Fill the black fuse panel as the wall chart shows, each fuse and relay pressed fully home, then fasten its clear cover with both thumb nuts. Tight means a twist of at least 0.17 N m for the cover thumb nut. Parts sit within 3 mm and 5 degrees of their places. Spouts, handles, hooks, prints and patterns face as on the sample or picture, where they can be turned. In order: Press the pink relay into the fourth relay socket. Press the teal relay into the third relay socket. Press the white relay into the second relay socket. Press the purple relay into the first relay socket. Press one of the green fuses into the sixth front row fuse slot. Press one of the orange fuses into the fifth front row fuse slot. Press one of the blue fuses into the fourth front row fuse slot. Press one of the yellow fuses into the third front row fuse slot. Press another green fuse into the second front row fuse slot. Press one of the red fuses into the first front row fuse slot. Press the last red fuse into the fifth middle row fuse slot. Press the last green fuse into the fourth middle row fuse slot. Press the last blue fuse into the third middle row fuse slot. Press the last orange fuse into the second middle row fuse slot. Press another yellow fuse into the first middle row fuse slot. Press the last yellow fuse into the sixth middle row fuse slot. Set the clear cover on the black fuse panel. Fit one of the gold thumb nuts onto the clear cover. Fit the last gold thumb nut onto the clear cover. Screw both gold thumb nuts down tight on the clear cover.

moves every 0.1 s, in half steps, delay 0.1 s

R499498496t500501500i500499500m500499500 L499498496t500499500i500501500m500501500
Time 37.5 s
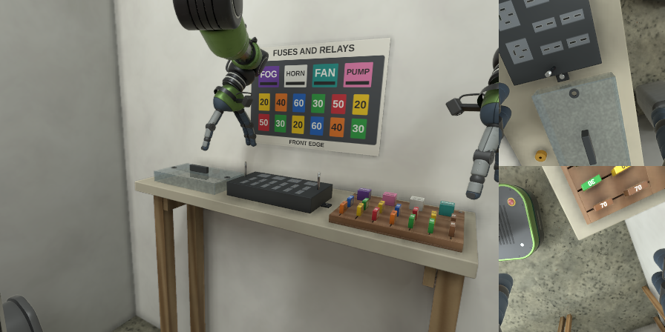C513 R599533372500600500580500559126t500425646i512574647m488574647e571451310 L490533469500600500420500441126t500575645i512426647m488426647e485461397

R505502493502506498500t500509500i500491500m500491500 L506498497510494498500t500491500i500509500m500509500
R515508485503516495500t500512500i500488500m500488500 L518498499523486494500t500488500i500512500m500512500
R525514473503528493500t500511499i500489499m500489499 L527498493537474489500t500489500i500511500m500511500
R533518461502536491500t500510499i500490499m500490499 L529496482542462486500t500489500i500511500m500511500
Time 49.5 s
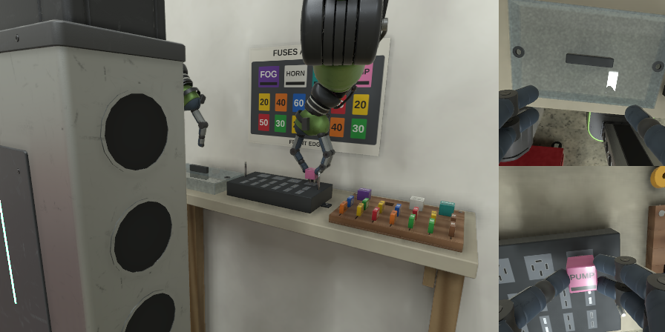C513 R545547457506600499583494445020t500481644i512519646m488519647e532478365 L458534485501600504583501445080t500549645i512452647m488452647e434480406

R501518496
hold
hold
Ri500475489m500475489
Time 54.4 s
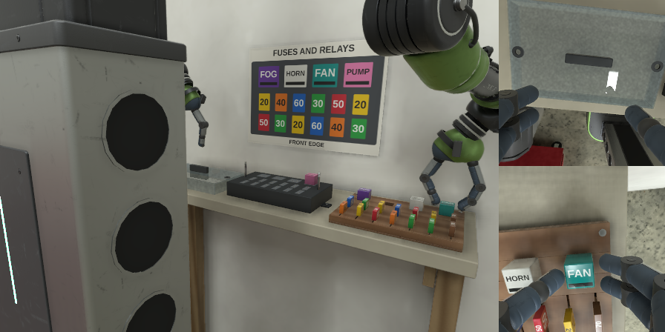C513 R611555416500600500583500445032t500475645i512524647m488524646e555474362 L459533485501600504583501445080t500550645i512452647m488452647e434480406

hold
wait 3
R498498502
hold
hold
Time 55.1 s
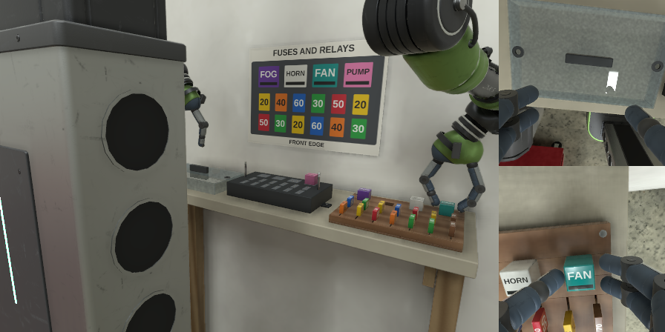C513 R611556416500600500583500444032t500475645i512524647m488524646e556474362 L459533485501600504583501445080t500549645i512452647m488452647e434480406

hold
R498500498t500503500i500496500m500496500
R496500497t500504500i500495500
Rt500504500i500495500m500496500
R496500497t500504500i500495500m500496500
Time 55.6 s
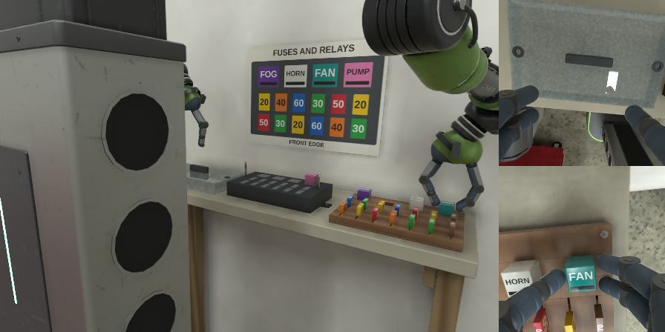C513 R611556416500600500583500444027t500477645i512522647m488522646e555474362 L459533485501600504583501445080t500549645i512452647m488452647e434480406

Rt500499500i500499500m500496500
R498498498t500506498i500495498m500496499
R498486498t500519492i500485494m500487495
R496470501t500530485i500477490m500479491
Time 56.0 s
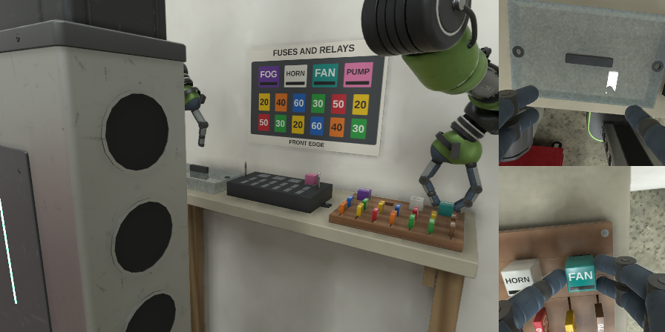C513 R610556416500600500583500444023t500479645i512519646m488519646e555474362 L459533485501600504583501445080t500549645i512452647m488452647e434480406

R482450509t500531484i500475489m500476489
R464438518i500474489m500475489
R437434534
R416438548
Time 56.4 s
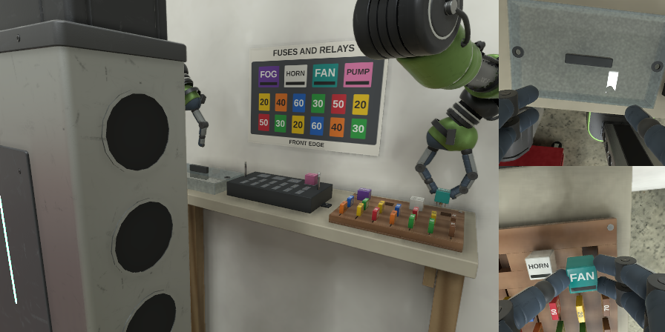C513 R607548418500600500583500444020t500481644i512519646m488519646e552475361 L459533485501600504583501445080t500550645i512452647m488452647e434480406

R398448561498500498500
R389456566
R386466569498500498500
R386472569
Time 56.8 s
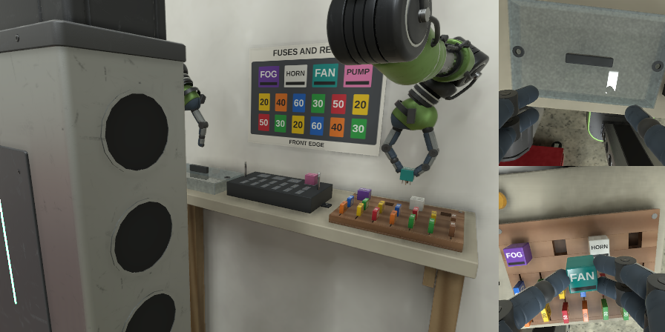C513 R590539428502600499583498444020t500481644i512519646m488519646e543478359 L459533485501600504583501445080t500549645i512452647m488452647e434480406

R384478569498500498500
R384482569
R382490569498500498500
R382494569
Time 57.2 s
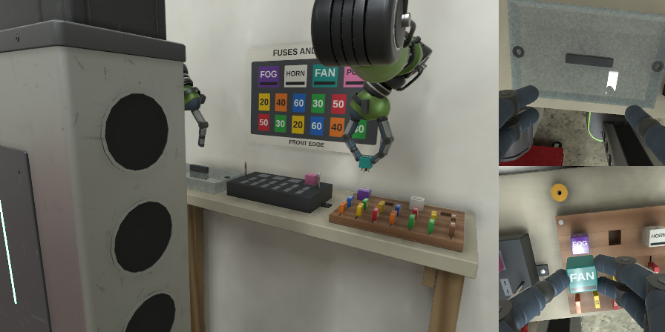C513 R571535441503600498583496444020t500481644i512519646m488519646e537478359 L459533485501600504583501445080t500550645i512452647m488452647e434480406

R384500571500500498500
R384506569500500498500
R386516569
R391526566500500500500
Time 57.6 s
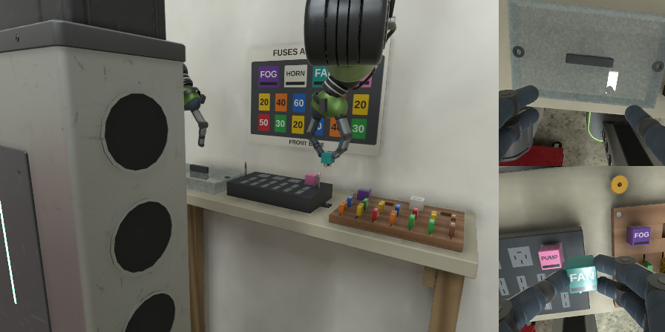C513 R553536452505600497583494445020t500481644i512519646m488519646e534478363 L459533485501600504583501445080t500549645i512452647m488452647e434480406

R409540555500500500500
R430550541
R457550523
R480540509
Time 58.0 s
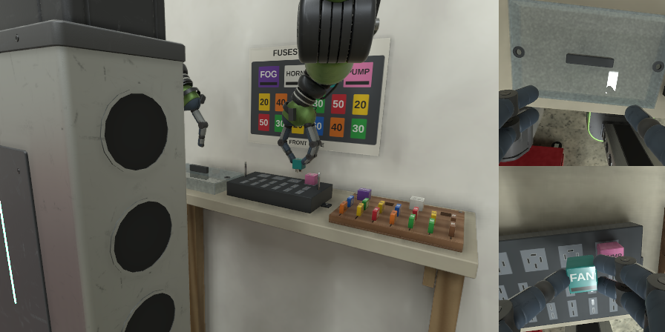C513 R535543463506600496583493445020t500481644i512519646m488519646e532476370 L458534485501600504583501445080t500550645i512452647m488452647e434480406

R496524501
hold
R500502498
hold
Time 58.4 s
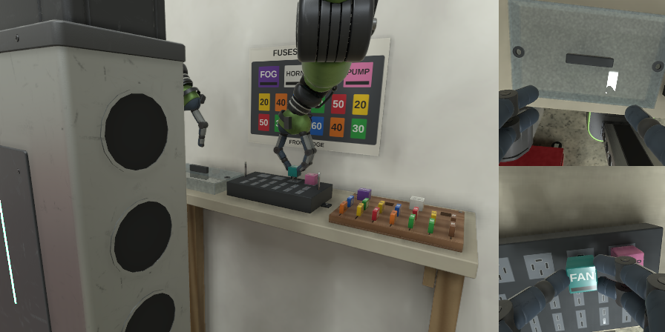C513 R534547463505600496583494445020t500481644i512519646m488519646e531476372 L459533485501600504583501445080t500550645i512452647m488452647e434480406

Ri500474488m500474488
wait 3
R501498496
hold
hold
R503500496
R503502496502500498500
R503504496
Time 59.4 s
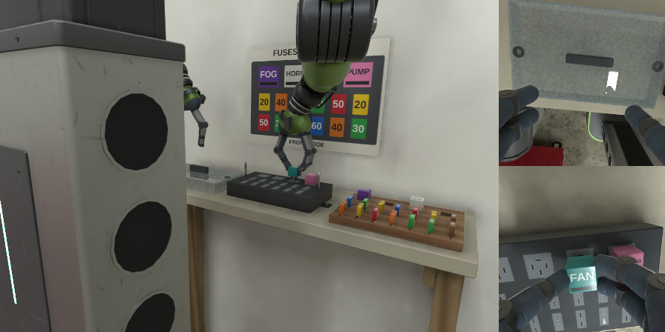C513 R534547463505600496583494445020t500481644i512519646m488519646e531476371 L458534485501600504583501445080t500549645i512452647m488452647e434480406

R501506496
R501510496
R500514498
R501514496t500528486
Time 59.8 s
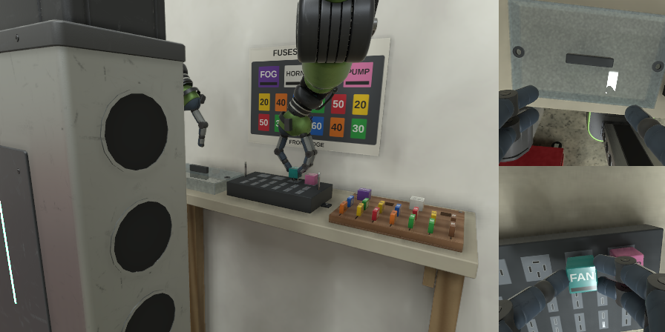C513 R534548463506600497583494445020t500481644i512519646m488519646e531476371 L458533485501600504583501445080t500549645i512452647m488452647e434480406

R501514496
hold
hold
R501516496
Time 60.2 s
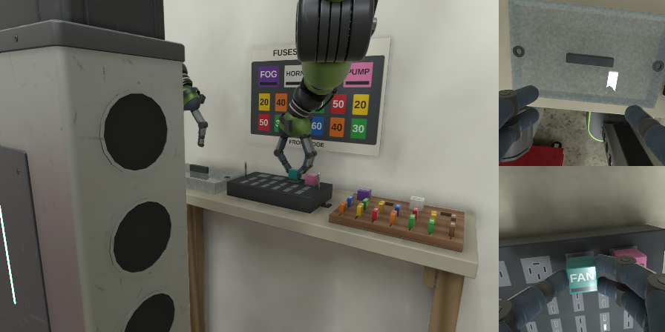C513 R534549463506600498583494444020t500481643i512519646m488519646e531476371 L458534485501600504583501445080t500549645i512452647m488452647e434480406

R501524496
R501530496
R501532494t500530485i500474489m500475490
R501532494
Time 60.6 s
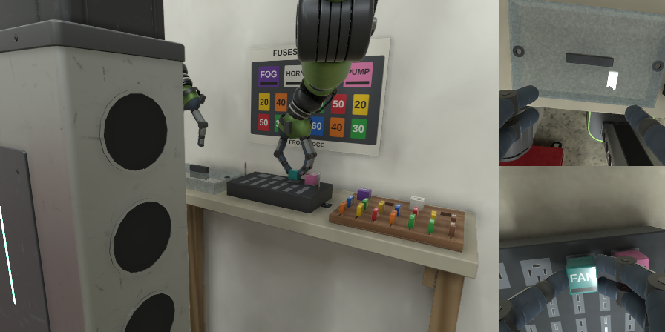C513 R534550464506600498583494444020t500482643i512519646m488519645e531476372 L458533485501600504583501445080t500550645i512452647m488452647e434480406

hold
R503512494
R503502494
R503500494
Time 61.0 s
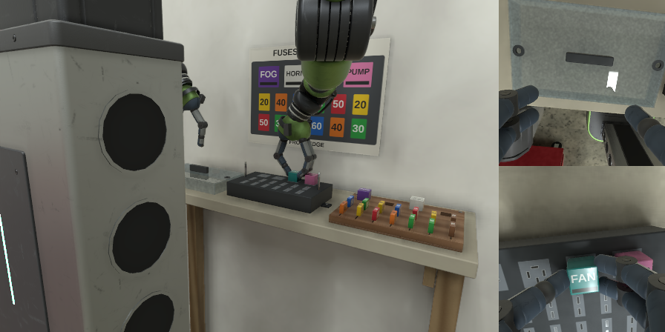C513 R534551463506600498583494444020t500482643i512519646m488520646e531476372 L458533484501600504583501445080t500550645i512452647m488452647e434480407

hold
hold
hold
hold
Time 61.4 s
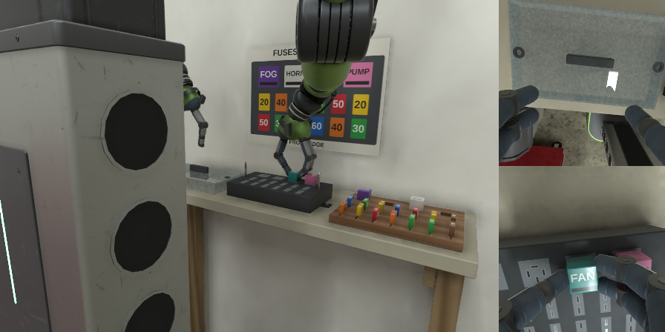C513 R534551463506600497583494445020t500482643i512519646m488520646e531476372 L458534485501600504583501445080t500549645i512452647m488452647e434480406

hold
Rt500516494i500486496m500487496
R503500496t500500499i500499500m500499500
Rt500499500i500501500m500501500
Rt500498500i500502500m500502500
R501500496m500502500
R501498496
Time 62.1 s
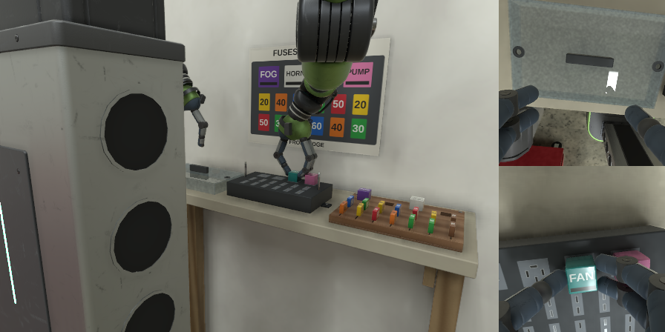C513 R534551463506600497583494445025t500478644i512521647m488521646e531476372 L458533485501600504583501445080t500549645i512452647m488452647e434480406

R501486496i500502500m500502500
R505472493
R521458483
R544452471
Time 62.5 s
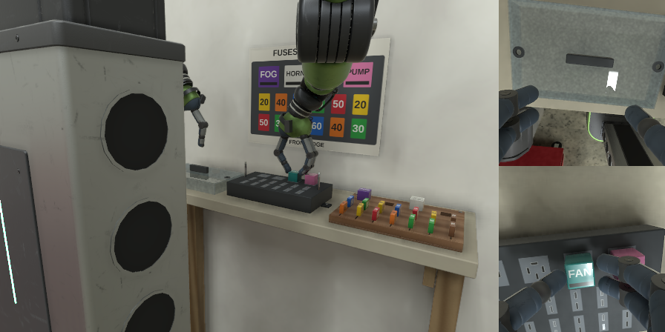C513 R535548463506600497583494445028t500478644i512522647m488523646e531476371 L458534485501600504583501445080t500550645i512452647m488452647e434480406

R569456455502500502500i500501500m500501500
R589464444t500498501
R600478436502500502500i500501500
R607486433502500502500t500497501i500501500m500501500
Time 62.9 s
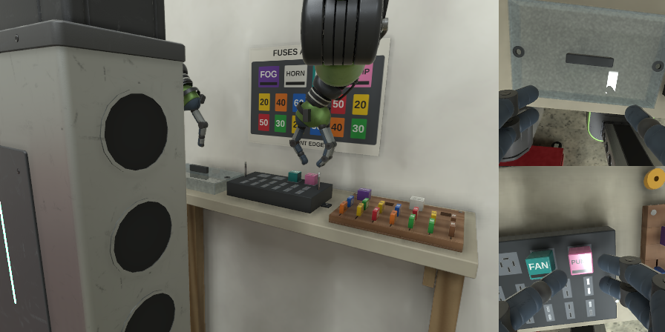C513 R547541456505600498583495445029t500477644i512523647m488523646e533478365 L458533485501600504583501445080t500549645i512452647m488452647e434480406

R609494432t500498501
R610498430500500502500
R608506430499500504500
R608510430
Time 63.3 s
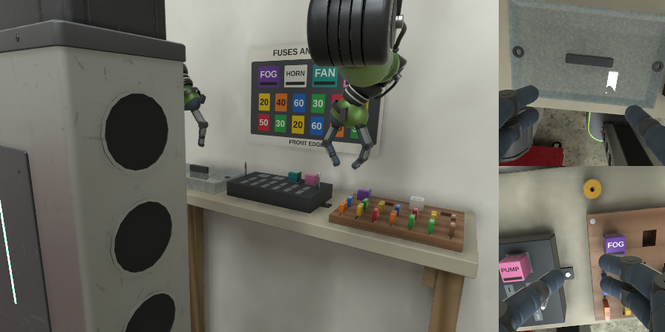C513 R566540444503600499583497445032t500475645i512524647m488524646e535478360 L459533485501600504583501445080t500549645i512452647m488452647e434480406

R609516432502500502500
R607522433502500502500
R603530435
R598538438
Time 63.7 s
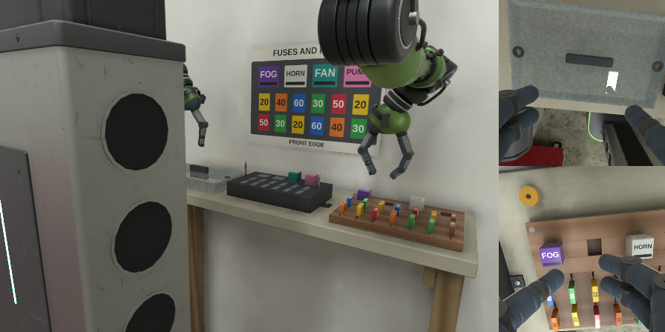C513 R584544433500600500583500444032t500475645i512524647m488524646e540478359 L459533485501600504583501445080t500549645i512452647m488452647e434480406

R580546449500500500500
R560550462
R535546476
R516538489
